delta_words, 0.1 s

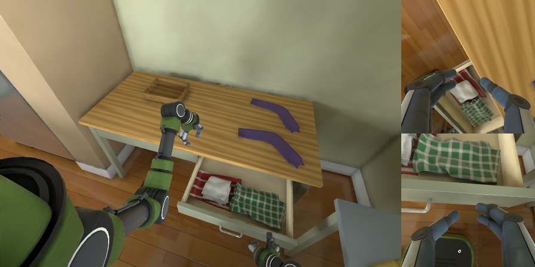R 257 878 191, 20 82 53, 97 -12 -19, 30, tips 0 -24 146, 12 23 147, -12 24 146. L -42 690 612, 4 100 5, 79 -6 61, 43, tips 0 31 145, 12 -29 146, -12 -30 147. Base. Head 21 47. Camera 1566, 0 73 68, 100 0 0

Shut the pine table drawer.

R right 1 down 23 tipaway 2 tipright 1 close 1t500500500i500500500m500500500 L right 0t500500500i500500500m500500500 B500500500 E500501
